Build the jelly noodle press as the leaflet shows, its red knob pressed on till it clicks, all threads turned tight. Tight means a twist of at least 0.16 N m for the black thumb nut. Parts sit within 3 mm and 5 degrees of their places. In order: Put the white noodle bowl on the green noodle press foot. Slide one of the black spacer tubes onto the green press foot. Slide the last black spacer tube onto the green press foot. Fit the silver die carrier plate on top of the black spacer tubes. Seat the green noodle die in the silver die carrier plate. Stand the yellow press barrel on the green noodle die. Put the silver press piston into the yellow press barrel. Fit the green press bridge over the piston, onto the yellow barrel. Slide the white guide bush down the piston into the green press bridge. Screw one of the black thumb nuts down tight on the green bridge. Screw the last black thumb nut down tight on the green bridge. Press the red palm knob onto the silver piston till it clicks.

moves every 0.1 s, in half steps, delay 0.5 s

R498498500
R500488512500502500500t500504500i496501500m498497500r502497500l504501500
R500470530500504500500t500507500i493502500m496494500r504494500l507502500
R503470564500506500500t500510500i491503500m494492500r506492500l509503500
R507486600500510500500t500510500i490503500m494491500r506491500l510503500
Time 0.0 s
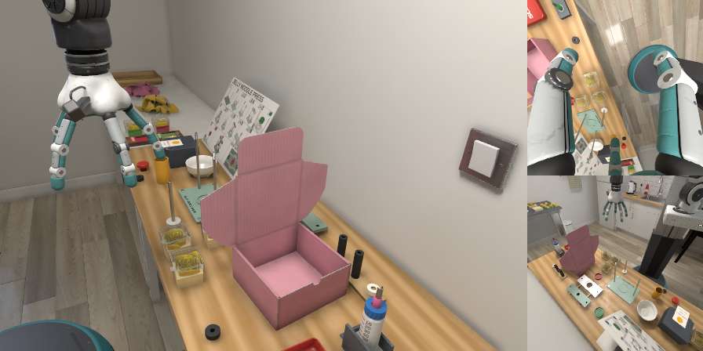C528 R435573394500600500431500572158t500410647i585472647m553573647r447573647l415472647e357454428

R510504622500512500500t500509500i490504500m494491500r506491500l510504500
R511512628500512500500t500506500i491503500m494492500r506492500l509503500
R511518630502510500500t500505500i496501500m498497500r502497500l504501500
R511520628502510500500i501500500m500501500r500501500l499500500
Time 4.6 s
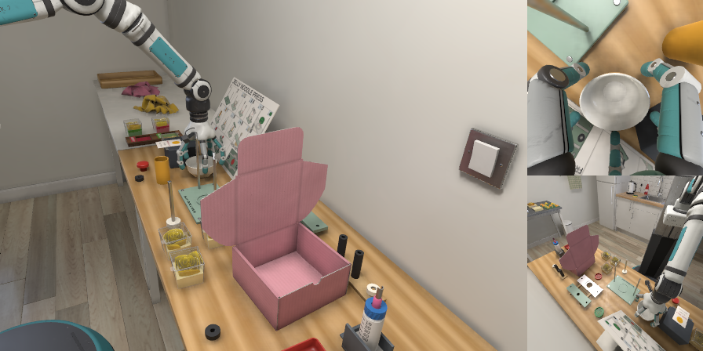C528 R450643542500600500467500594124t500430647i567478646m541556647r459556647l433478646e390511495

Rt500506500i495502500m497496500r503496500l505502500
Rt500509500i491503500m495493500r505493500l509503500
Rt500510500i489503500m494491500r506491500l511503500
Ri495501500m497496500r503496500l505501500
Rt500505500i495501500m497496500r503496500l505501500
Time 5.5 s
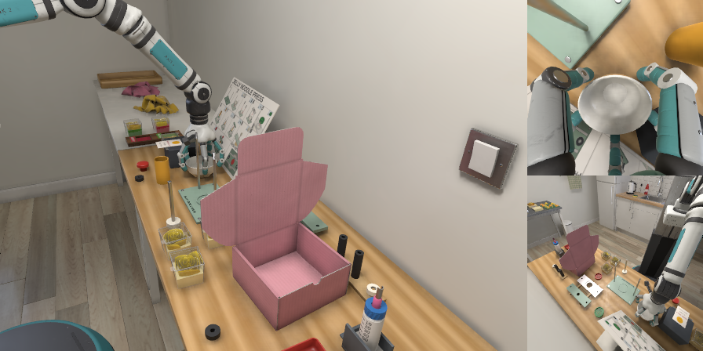C528 R450644542500600500466500594105t500440647i558481646m536549646r464549647l443481646e390513496

hold
Ri482508497m488486497r511485497
R500492498
R500468498500502500500
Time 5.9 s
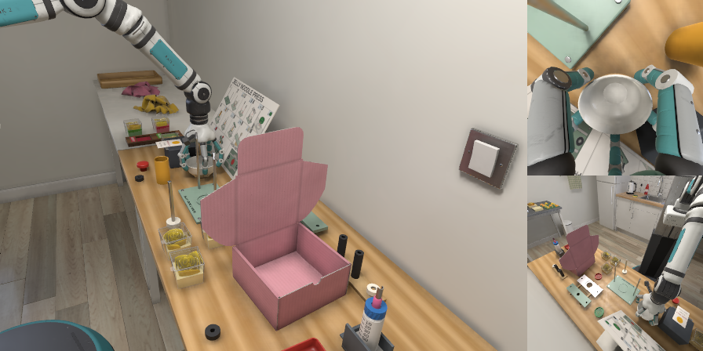C528 R450644542500600500466500594101t500440647i554482647m534546647r466546647l446482647e390513496

R500440498r511486497
R498406498500504500500
R498382498500506500500
R500368498500508500500
R499370492500508500500
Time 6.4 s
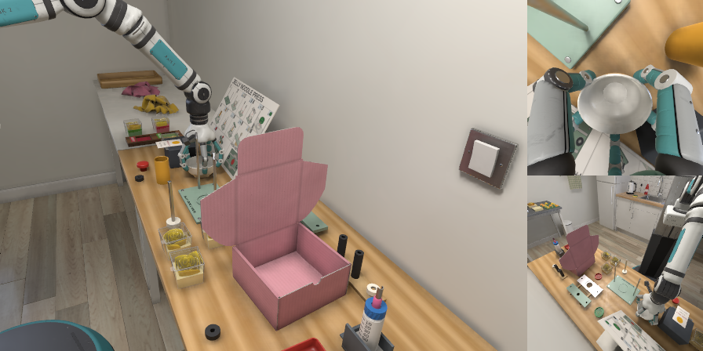C528 R450644542500600500466500594097t500442646i553482646m533544646r467545647l447482646e390512496

R503374477500508500500
R510380458500508500500
R518398429500508502500
R522422404500508502500
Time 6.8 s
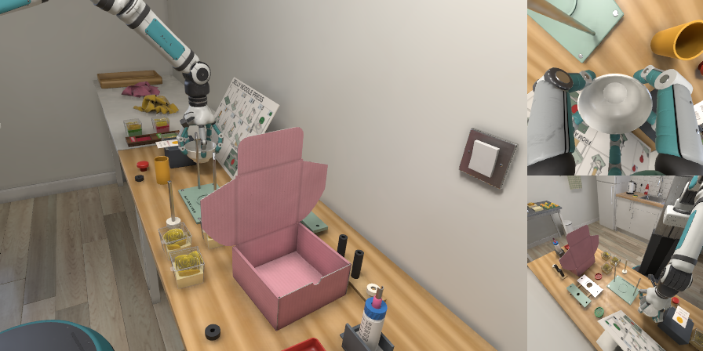C528 R450625542500600500469500595097t500442646i553482646m533545646r467545647l447482646e386499493

R528448387500508500500
R529466379498508500500
R530482376498508500500
R527496383500508500500
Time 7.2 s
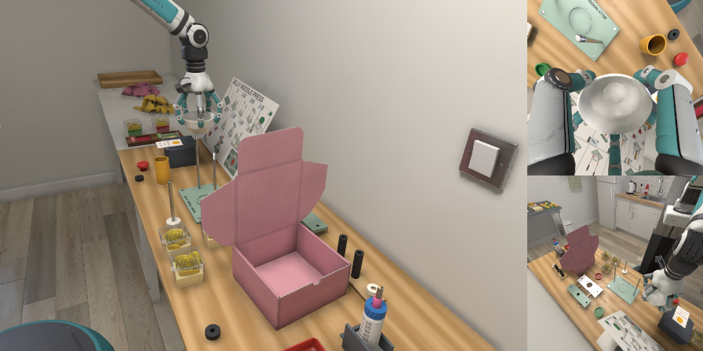C528 R451599537501600500475500597097t500442646i553482646m533545646r467545647l447482646e380482486

R520516414500506500500
R511528450498504500500
R503520481498502500500
R499506494
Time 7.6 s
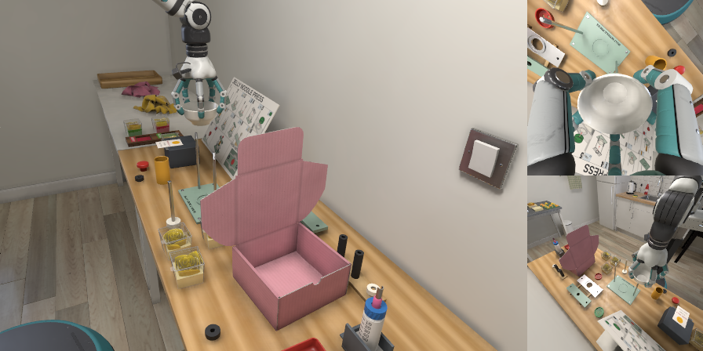C528 R456586514501600500481500598097t500442646i553482646m533545646r467545647l447482646e378472473

Rr512486497
hold
hold
hold
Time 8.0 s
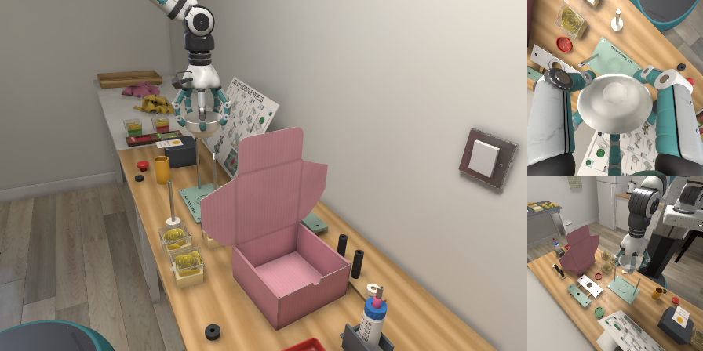C528 R461589495500600500486500599097t500442646i553482646m533545646r467545647l447482646e380471465

R498498500
R498498502
hold
hold
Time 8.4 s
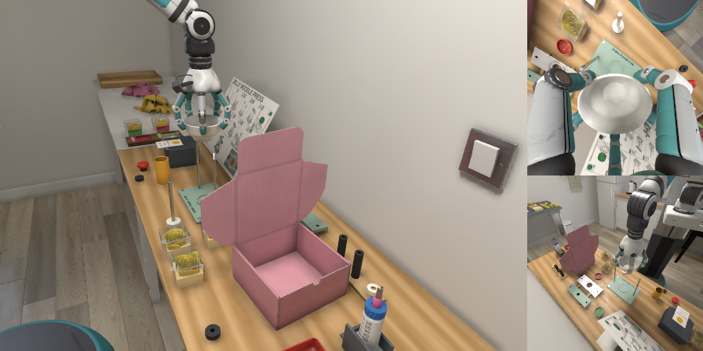C528 R461590495500600500486500599097t500442646i553482646m533545646r467545647l447482646e381471465

hold
R498522498
R500548498
R500576498
R500592500
R498600498
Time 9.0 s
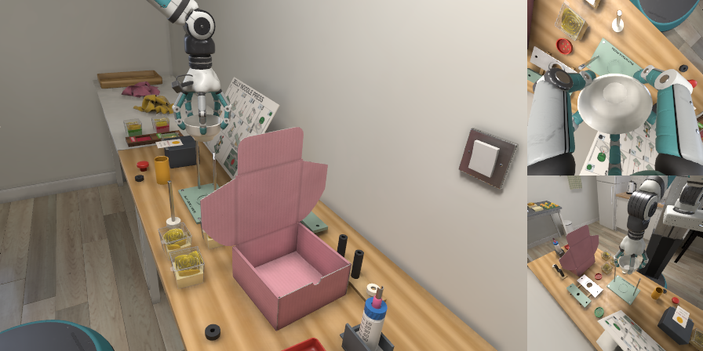C528 R461590495500600500486500599097t500442646i553482646m533545646r467545647l447482646e381471465

R498600498
R498600498
R498598498
R498586498
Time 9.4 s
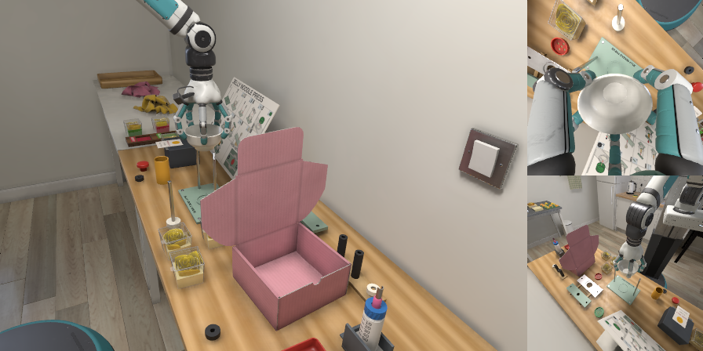C528 R461600495500600500486500599097t500442646i553482646m533545646r467545647l447482646e385476467

R498570498i482509497r513487497
R498546500
R498526498
R498514498
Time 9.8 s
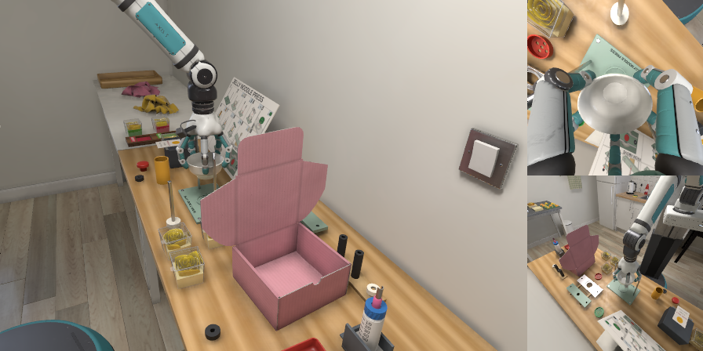C528 R461623495500600500486500599097t500442646i553482646m533545646r467545647l447482646e393488470

R500512498
hold
R498502500
hold
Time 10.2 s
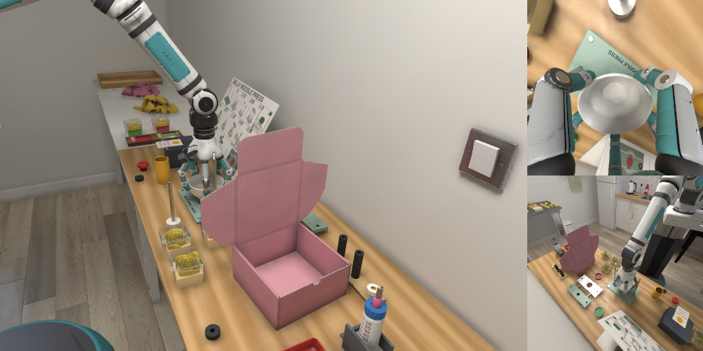C528 R461639495500600500486500599097t500443646i554482646m533545646r467545647l447482646e398499472

hold
Rt500505499i486506498m491490498r509490498l513505498
R498498498t500502500i495502500m497496500r503496500l505502500
R498496498t500499500i501500500m500501500r500501500l499500500
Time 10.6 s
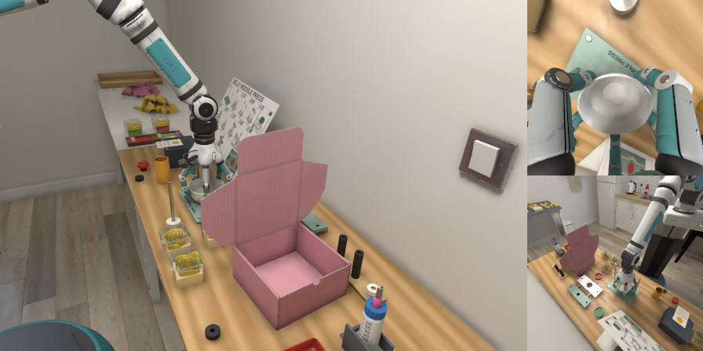C528 R461642495500600500486500599097t500443646i554482646m533545646r467545647l447482646e399501472

hold
R498494498t500499500i501500500m500501500r500501500
Rt500499500m501500500l499500500
R498494500t500497500i503499500m502502500r499502500l498499500
R498490500t500494500i507498500m504506500r496506500l493498500
R498468498t500491500i511497500m506509500r493509500l490497500
R500442498t500494500i508498500m504507500r495507500l492498500
R500410500i504499500
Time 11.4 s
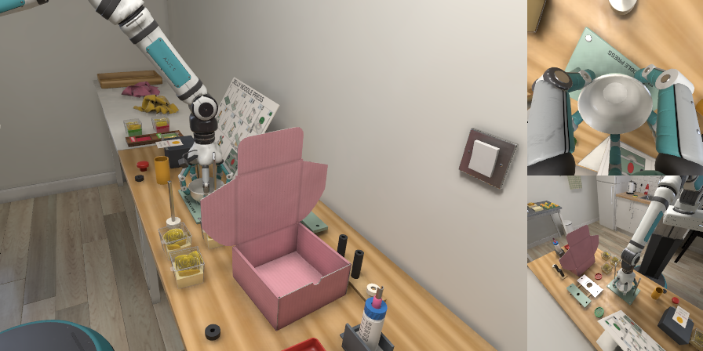C528 R461641495500600500486500599100t500441646i555481646m534546647r466547647l445482647e399501472

R498388498t500499500r499501500
R498376498
R498374498i499500500
R498372500
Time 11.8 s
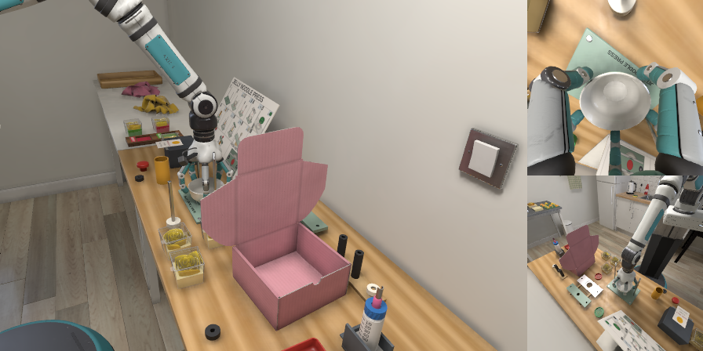C528 R461638495500600500486500599112t500435646i561480647m538551647r463552647l440480647e398499472

R500372500
R500372500
R500374498
R498374498
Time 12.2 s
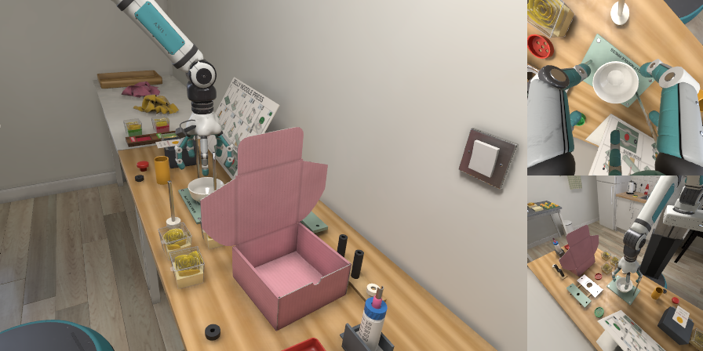C528 R461616495501600500486500599120t500432646i565479647m540555647r460555647l435479647e391484469

R498376498
R498394498
R500420500
R500456500
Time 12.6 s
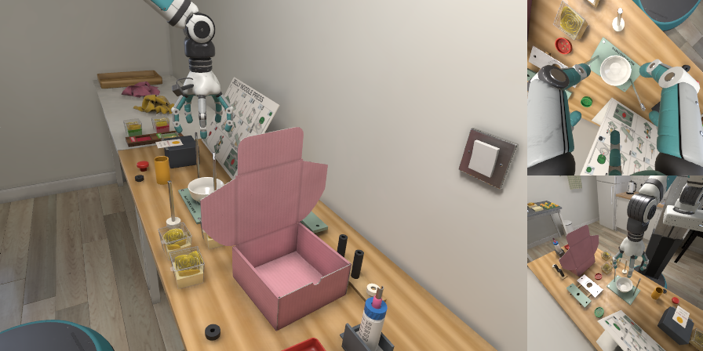C528 R461589495501600500486500599120t500432646i565479647m540555647r460555647l435479647e380471465

R500484498
hold
hold
hold
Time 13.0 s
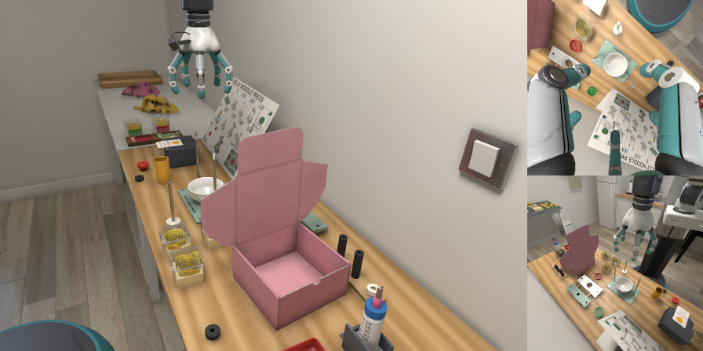C528 R461561495501600500486500599120t500432646i565479647m540555647r460555647l435479647e371462462

hold
B500498500
B501491500
B503480500
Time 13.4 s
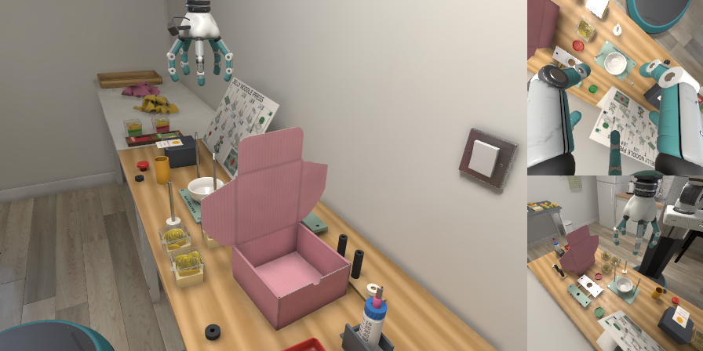C528 R461557495500600500486500599120t500432646i565479647m540555647r460555647l435479647e371462461

B504469500
B505459500
B506451500
B508444500
B508439499
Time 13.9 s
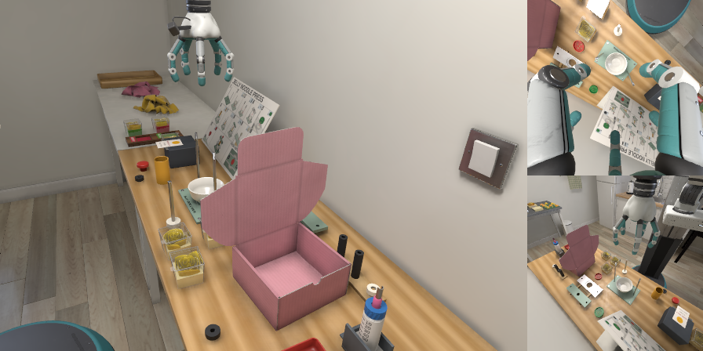C528 R462557494500600499486501599120t500432646i565479647m540555647r460555647l435479647e372462460

B509436499
B509434500
B509433500
B508435500
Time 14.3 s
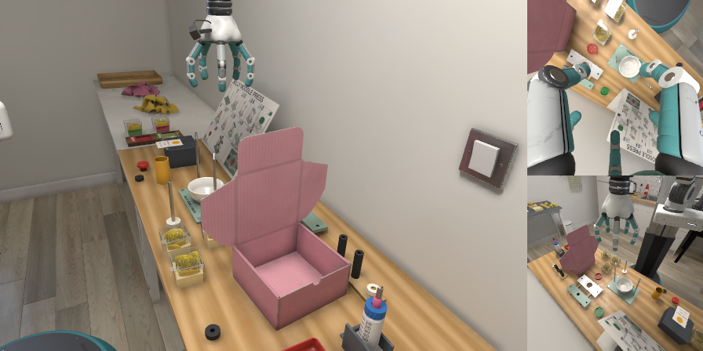C528 R477558482500600500486500599120t500432646i565479647m540555647r460555647l435479647e385462450

B508438500
B507443500
B506449499
B505457499
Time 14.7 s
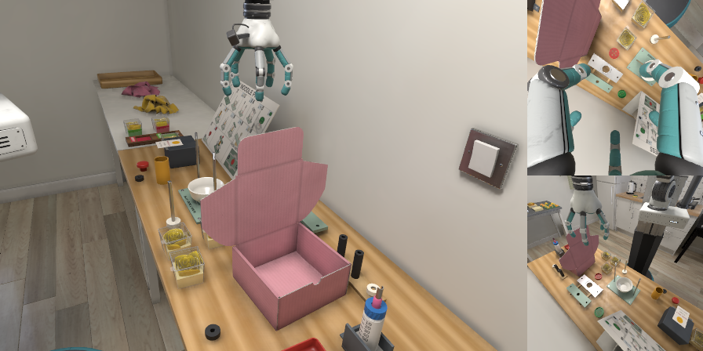C528 R500558464500600500486500599120t500432646i565479647m540555647r460555647l435479647e406462433

B505466500
B504476500
B502486500
hold
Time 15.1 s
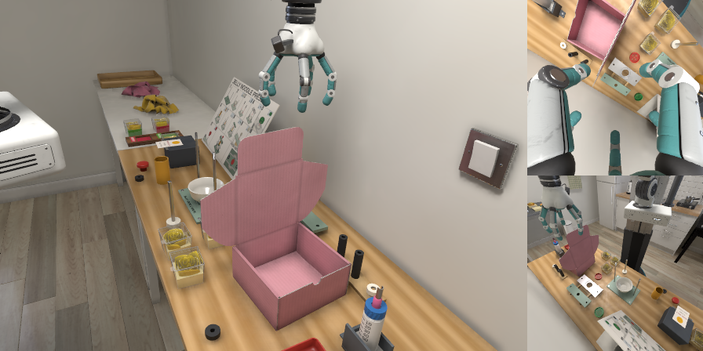C528 R521558447500600500486500599120t500432646i565479647m540555647r460555647l435479647e428462415

hold
hold
hold
hold
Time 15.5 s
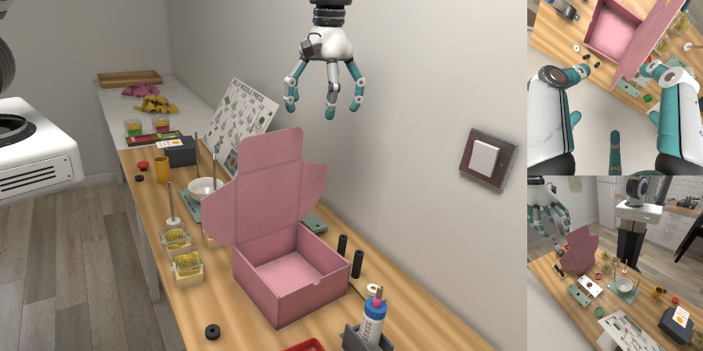C528 R532558438500600500486500599120t500432646i565479647m540555647r460555647l435479647e440462405

R500488498t500503500i498501500m498498500r501498500l503501500
R500474498t500507500i494502500m496495500r503496500l506502500
R503460495t500510500i491503500m494493500r505493500l509503500
R509456493500502500500t500510500i489504500m494491500r507491500l510503500
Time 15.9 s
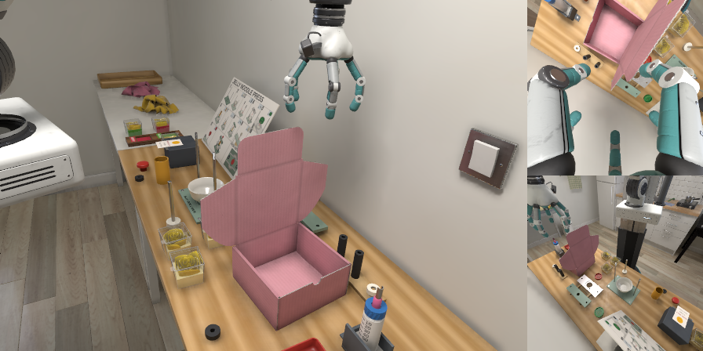C528 R531557439500600500486500599120t500432646i565479647m540555647r460555647l435479647e441462405

R524464486500514500500t500507500i489504500m493491500r507491500l511503500
R540480480500526500500t500505500i489504500m493490500r507491500l511504500
R551506476500532500500t500504500i489504500m493490500r507491500l511504500
R553526474502534500500t500507500i489504500m493490500r507490500l511504500
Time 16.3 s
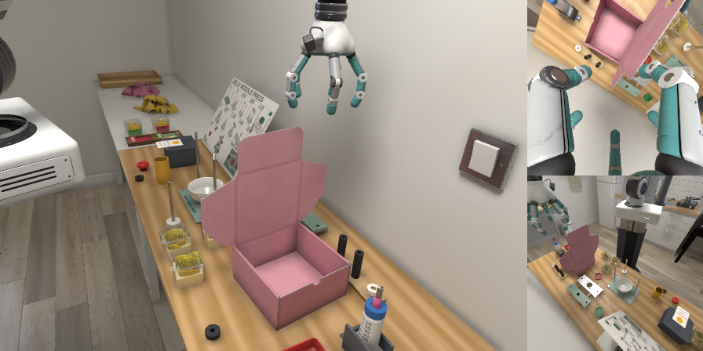C528 R532553438500600500486500599110t500438647i560480647m537551647r462552647l440481647e440461404

R547542477502534500500t500509500i488504500m493490500r507490500l512504500
R542550480500530500500t500511500i488504500m493490500r507490500l512504500
R532558483500524500500t500511500i488504500m493490500r507490500l512504500
R522562487500516498500t500511500i488504500m493490500r507490500l511503500
